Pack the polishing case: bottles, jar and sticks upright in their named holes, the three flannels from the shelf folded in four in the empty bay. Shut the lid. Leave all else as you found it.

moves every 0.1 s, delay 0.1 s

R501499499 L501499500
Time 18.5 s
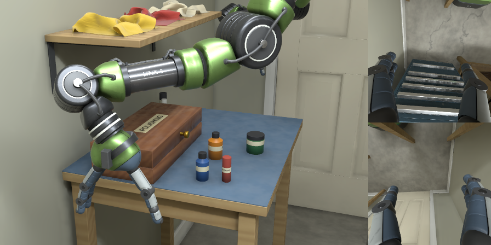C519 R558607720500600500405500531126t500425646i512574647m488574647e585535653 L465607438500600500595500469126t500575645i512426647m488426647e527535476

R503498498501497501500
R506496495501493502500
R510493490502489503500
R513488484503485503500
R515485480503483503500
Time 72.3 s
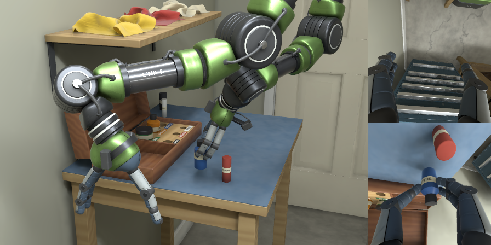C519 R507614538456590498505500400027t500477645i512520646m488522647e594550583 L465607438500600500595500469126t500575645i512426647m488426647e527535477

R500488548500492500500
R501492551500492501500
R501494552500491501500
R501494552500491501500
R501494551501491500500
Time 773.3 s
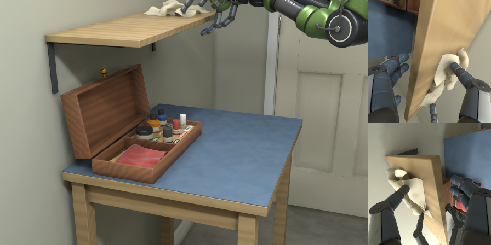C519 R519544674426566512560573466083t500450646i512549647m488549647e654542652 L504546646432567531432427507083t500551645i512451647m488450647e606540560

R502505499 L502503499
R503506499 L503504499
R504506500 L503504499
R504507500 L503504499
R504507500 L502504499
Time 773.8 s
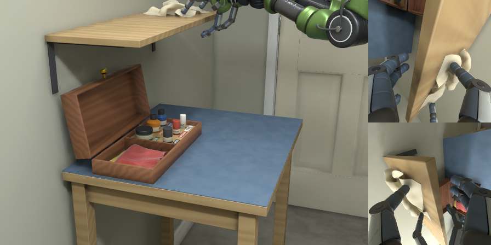C519 R520546674426566512560573466083t500450646i512549647m488549647e656542652 L505548646432567531432427507083t500551645i512451647m488450647e606541560

R503506499 L502503499
R502505499 L502503499
R502504499
hold
L501501499
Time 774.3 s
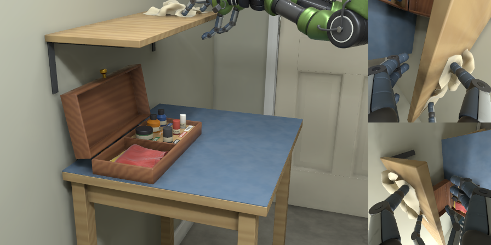C519 R521549674426566512560573466084t500448646i512549647m488549647e657541652 L505549646432566531432427507084t500552645i512451647m488450647e607541559

Rt500502500
hold
Lt500498501
Rt500503500
R502500499t500504500 L502500499t500497501
R504500498 L505500497
R508500497t500504500 L509500496t500496500
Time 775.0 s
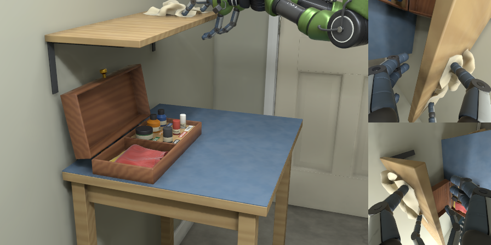C519 R521549674426566512559573466084t500448645i512549647m488549647e657541651 L506549645432566531432427507085t500553646i512451647m488450647e607541559

R511500496t500504500 L514500494
R513500496t500504500 L517500493
R514501495t500504500 L518500492t500496500
R514501495 L517500492t500496500
R514501495 L517501492t500495500
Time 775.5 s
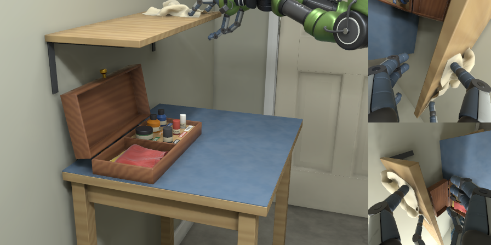C519 R526549673426566512559573466083t500449645i512549647m488549647e662541651 L512549643432566531432427507084t500551645i512451647m488450647e611541555

R514501496 L517501492
R514501496t500505501 L517501492
R513501495 L517501493
R512501495 L516501493
R511501496 L514501494
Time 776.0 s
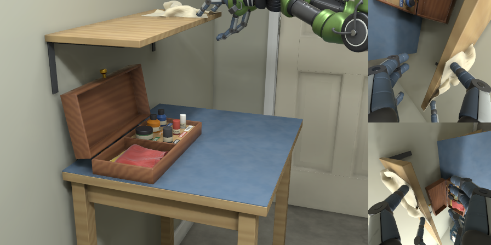C519 R531549671426566512559573466084t500449645i512549647m488549647e668540651 L519549640432566531432427507084t500551645i512451647m488450647e614542550

R510501497 L512501495t500495501
R507501498 L509501496
hold
Rt500506500
hold
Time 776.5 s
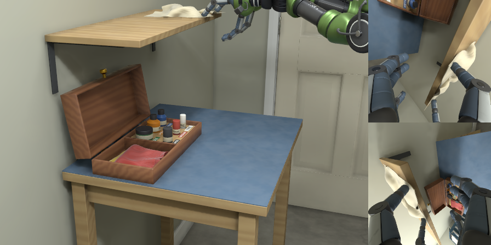C519 R534549671426566512559573466083t500449645i512549647m488549647e670540651 L522549639432566531432427507084t500552646i512451647m488450647e616542547

hold
Lt500494501
R502501499 Lt500493500
R502498499 L501498500
R501495499 L501494500
R499490500 L499490500
R497487500 L497487501
R494486501t500498500 L494486502t500501500
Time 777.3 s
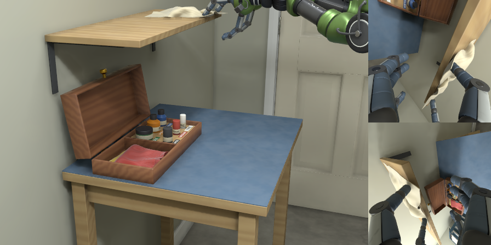C519 R533547671426566512560573466078t500454645i512549647m488549647e669540651 L522547639432567531432427507078t500546646i512451647m488450647e615542548

R491488502t500496500 L491487503t500504500
R489489503t500496500 L490489503t500505500
R489491503 L490491503
R491493503 L492494503
R493495502t500499500 L494495502
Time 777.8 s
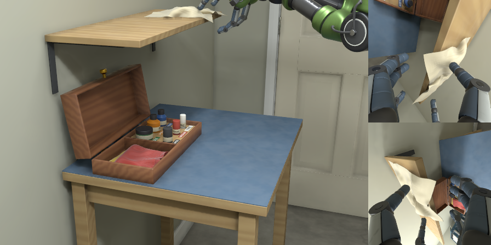C519 R529542672426566512560573466082t500450646i512549647m488549647e663541651 L517543640432567531432427507082t500550646i512451647m488450647e612542552

L496496501
hold
R500499499
hold
hold
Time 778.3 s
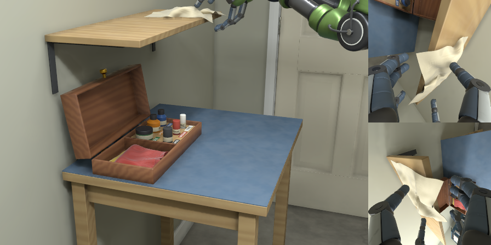C519 R527541672426566512560573466083t500450646i512549647m488549647e662541651 L516541641432567531432427507083t500550646i512451647m488450647e612542553

hold
Lt500484500
Lt500479501
Lt500481502
Lt500483501
Lt500482500
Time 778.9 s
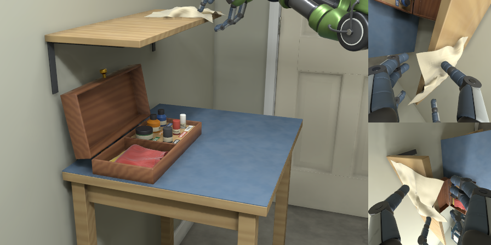C519 R527541672426566512560573466083t500450646i512549647m488549647e662541651 L516541641432567531432427507060t500528647i512451647m488450647e612542553

Lt500483498
hold
hold
hold
hold
Rt500517500
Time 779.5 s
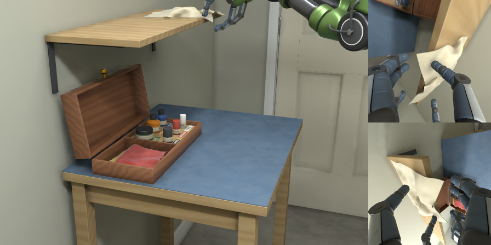C519 R527541672426566512560573466083t500450646i512549647m488549647e662541651 L516541641432567531432427507044t500512646i512451647m488450647e612542553

Rt500521501
Rt500519502
Rt500517501
Rt500517500
Rt500517498
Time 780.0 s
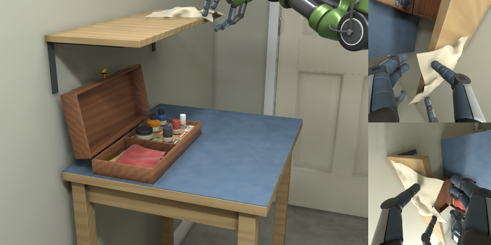C519 R527541672426566512560573466054t500478647i512549647m488549647e662541651 L516541641432567531432427507044t500512646i512451647m488450647e612542553

hold
hold
hold
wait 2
R502499499
hold
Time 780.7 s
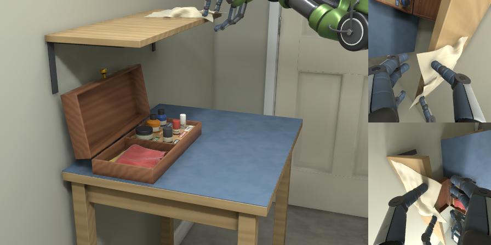C519 R527541672426566512560573466044t500488646i512549647m488549647e662541651 L516541641432567531432427507044t500512646i512451647m488450647e612542553

hold
hold
hold
R501500499500500501500 L501501499501500504500
R501501499501499503500 L500503499503500507500
R501502499501500504500 L501504499504500510500
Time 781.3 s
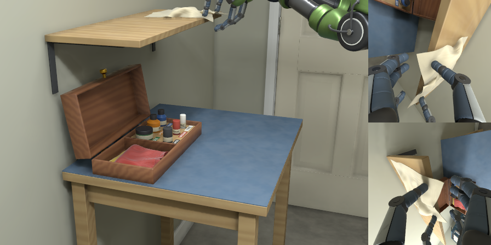C519 R527541672426566512559573466044t500489646i512549647m488549647e663541651 L516542641431565531434426507044t500512646i512451647m488450647e612542552

R501502500501500504500 L501504499503500510500
L501503500502501507500
R500501500501500501500
hold
hold
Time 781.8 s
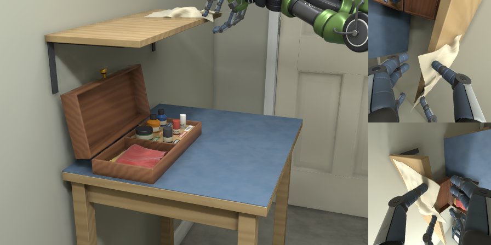C519 R528542672423562513556576467044t500488646i512549647m488549647e664541651 L516542641424556534442419504045t500513646i512451647m488450647e614542550

hold
Li500508500m500509500
Li500518500m500518500
Lm500517500
Li500515500m500515500
Li500514500m500514500
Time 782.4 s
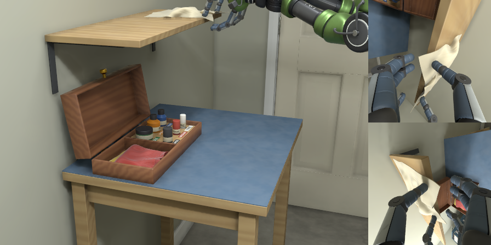C519 R528542672423562513556576467044t500488646i512549647m488549647e664541651 L516542641424556534442419504029t500513646i512466647m488466647e614542550

Li500513500m500512500
hold
hold
hold
hold
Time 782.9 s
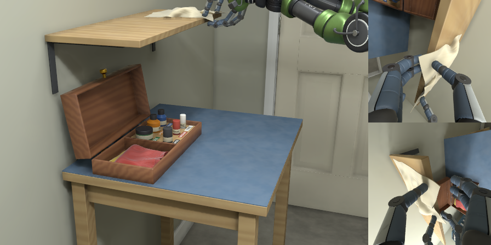C519 R528542672423562513556576467044t500488646i512549647m488549647e664541651 L516542641424556534442419504015t500513646i512481647m488480647e614542550

Ri500482500m500482500
Ri500483501m500483501
Ri500484500m500484500
Ri500485500m500485500
Ri500486499m500486499
hold
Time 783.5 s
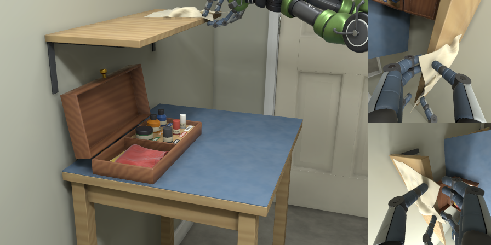C519 R528542672423562513556576467022t500488646i512528647m488528647e664541651 L516542641424556534442419504015t500513646i512481647m488480647e614542550

hold
hold
hold
R501498499i500499500 L500497500
R501494499 L501494500
R502493499 L503492499
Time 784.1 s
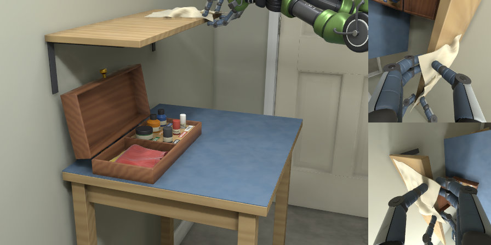C519 R528541672423563513556576467014t500489646i512520646m488520646e664541651 L516542641425556534442419505014t500512646i512481647m488480647e614542550

R503493499 L505492498
R504495499 L506494498
R504496498 L505496498
hold
L502498499
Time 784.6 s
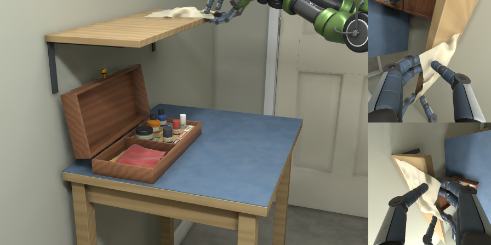C519 R528539672423563513556576467014t500489645i512520646m488520646e664541651 L517540640425556534442419505014t500511646i512481647m488480647e614542549

hold
hold
hold
hold
hold
Rt500504500i500496500m500496500 Lt500496500i500505500m500505500
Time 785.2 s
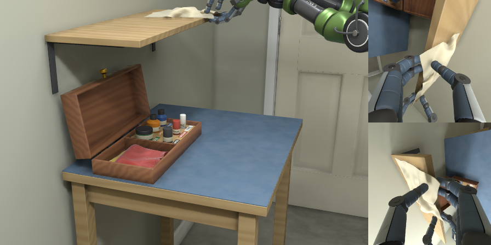C519 R528539672423563513556576467014t500489645i512520646m488520646e664541651 L517539640425556534442419505014t500511646i512481647m488480647e614542549

Rt500505500i500495500m500495500 Lt500495500i500506500m500506500
Rt500505500 Lt500495500i500506500m500506500
Rt500505500i500495500m500495500 Lt500495500i500506500m500506500
Rt500505500i500495500m500495500 Lt500495500i500506500m500506500
Rt500504500i500495500m500495500 Lt500496500i500506500m500506500
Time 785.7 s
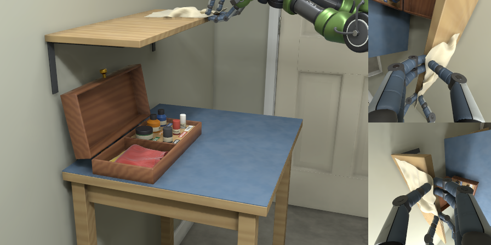C519 R528539672423563513556576467000t500496646i512513647m488514647e664541651 L517539640425556534442419505000t500504646i512489647m488488647e614542549

Ri500495500m500495500 Lt500497500i500506500m500507500
Ri500494500m500495500 Li500507499m500507499
Ri500493499m500494500 Li500508499m500508499
Ri500492499m500493499 Li500509498m500509498
Ri500491499m500493499 Lt500486493i500512495m500511495
Rm500492499 Lt500476486i500520490m500519490
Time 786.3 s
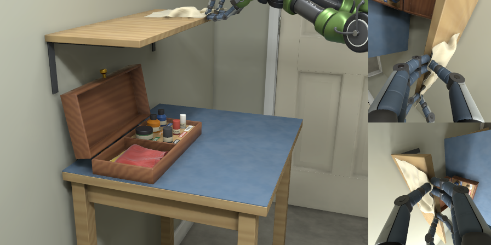C519 R528539672423563513556576467000t500495647i512510648m488509648e664541651 L517539640425556534442419505000t500506647i512493649m488493648e614542549

Ri500491498m500492499 Lt500469479i500525485m500525486
Rt500510496i500491496m500493497
Rt500521489i500483491m500485492 Lm500522487
Rt500530481i500475486m500478487
Rt500532479i500473485m500476486
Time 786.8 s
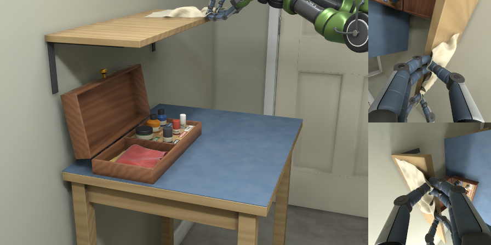C519 R528539672423563513556576467000t500495647i512507648m488506648e664541651 L517539640425556534442419505000t500502645i512494647m488496647e614542549

hold
Rt500530480
hold
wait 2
R505499499499500498500 L503499497499499498500
R510498499499500496500 L506498494498499495500
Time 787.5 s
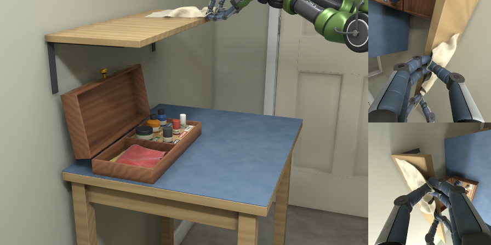C519 R529539672423563513557576467000t500496646i512506648m488505647e664541651 L517539640425557534441419505000t500502645i512494647m488496647e614542549

R516497498498501493500 L510497491497500492500
R520498497498501490500 L513496489497500489500
R522500495497501489500 L516497487496500488500
R523503495497501489500 L517499486496500487500
R524507494497501489500 L520504485495500487500
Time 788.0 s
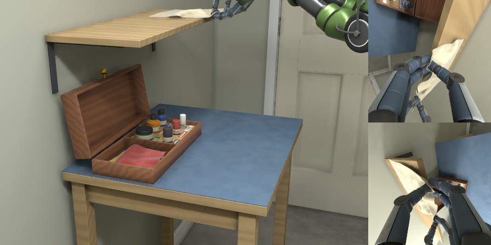C519 R537540671433573511566566464000t500496646i512506648m488505647e667540651 L523539636434569531430429508000t500502645i512494647m488497646e615542548

R524510494497501489500 L523508483495499487500
R525512493497501489500 L526512482495498487500
R525514493497501489500 L528515481495498488500i500524487
R525515492498500489500 L528517480495498488500
R525516492498500489500 L529518479495498488500
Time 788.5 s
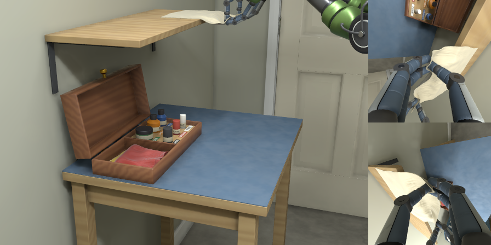C519 R547545668446584509575553461000t500496646i512505648m488505647e671539651 L534544628448582524418444511000t500502645i512494647m488497646e618542544

R526516491498500489500 L529518480495497488500
R526516491497500489500 L530518481496497488500
R526517490498500489500 L530518482496497489500
R526518489498500490500 L531518482497497489500
R526518488499500490500 L531518483497497490500
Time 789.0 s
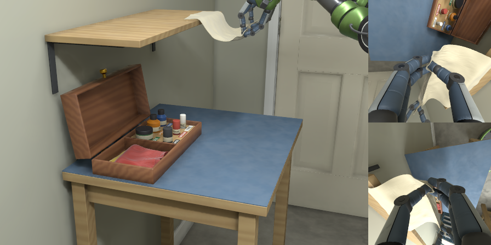C519 R559553664460591506583539459000t500496646i512505648m488505647e677538652 L547553620462591517409460510000t500502645i512495647m488497646e621541537

R526518488499500490500 L532518483497497490500
R526518488499500490500 L532518484498497490500
R526518489498499490500 L531518483498497490500
R525518489498499490500 L531519483498497490500
R525518489499499490500 L531519483497497490500
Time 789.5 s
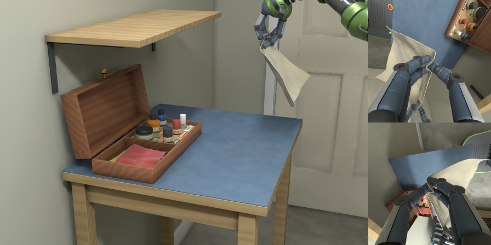C519 R570561659473596503588526459000t500496646i512505648m488505647e683536654 L561561613475596513404474507000t500502645i512495647m488497646e623540529

R524517489499500491500 L529518484497497491500
R522516491499500492500 L526516486498497492500
R518513493499500493500 L522513488498497493500
R514510495500500494500 L517510490498498494500
R509506497 L510506493
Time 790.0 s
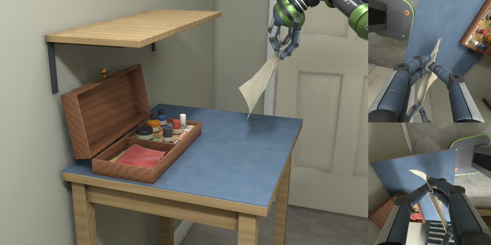C519 R579568655484599501590515459000t500496646i512505648m488505647e687534657 L572568608486599510401485504000t500502645i512495647m488497646e623538523

L505503495
hold
L500500498
hold
hold
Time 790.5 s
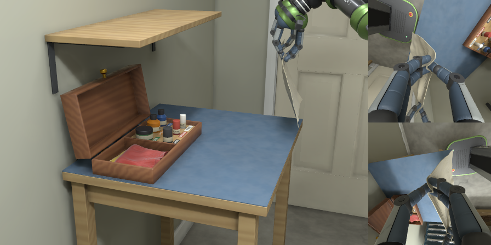C519 R580568654486599502590513459000t500496646i512505648m488505647e687534657 L573569607487599509401487504000t500502645i512495647m488497646e624538523

hold
hold
hold
hold
hold
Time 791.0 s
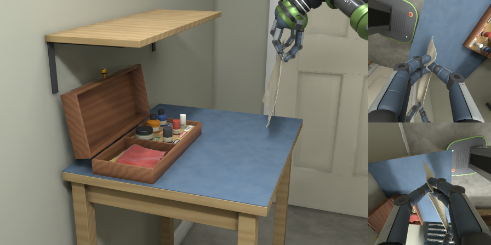C519 R580568654486599501590513459000t500496646i512505648m488505647e687534657 L573569607487599509401487504000t500502645i512495647m488497646e624538523

hold
hold
hold
hold
hold
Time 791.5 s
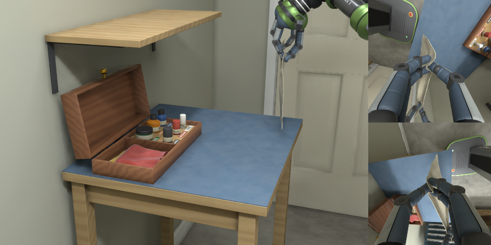C519 R580568654486599501590513459000t500496646i512505648m488505647e687534657 L573569607487599509401487504000t500502645i512495647m488497646e624538523

hold
hold
hold
hold
hold
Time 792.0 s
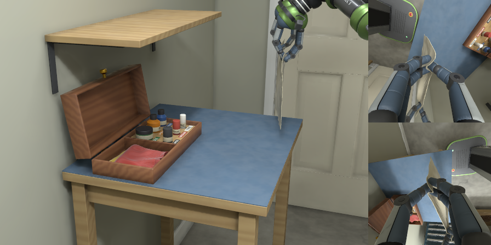C519 R580568654486599501590513459000t500496646i512505648m488505647e687534657 L573569607487599509401487504000t500502645i512495647m488497646e624538523

hold
hold
hold
hold
hold
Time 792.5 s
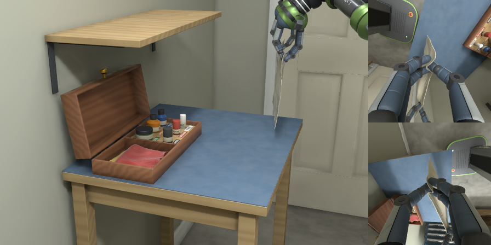C519 R580568654486599501590513459000t500496646i512505648m488505647e687534657 L573569607487599509401487504000t500502645i512495647m488497646e624538523

hold
hold
hold
hold
hold
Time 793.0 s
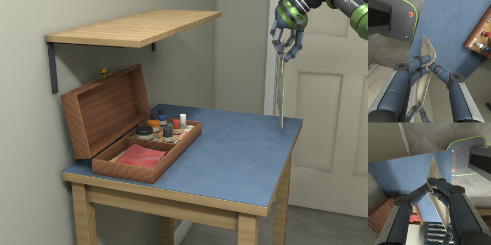C519 R580568654486599501590513459000t500496646i512505648m488505647e687534657 L573569607487599509401487504000t500502645i512495647m488497646e624538523

hold
hold
hold
hold
hold
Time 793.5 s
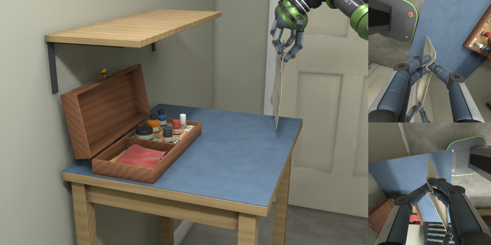C519 R580568654486599501590513459000t500496646i512505648m488505647e687534657 L573569607487599509401487504000t500502645i512495647m488497646e624538523

hold
hold
hold
hold
hold
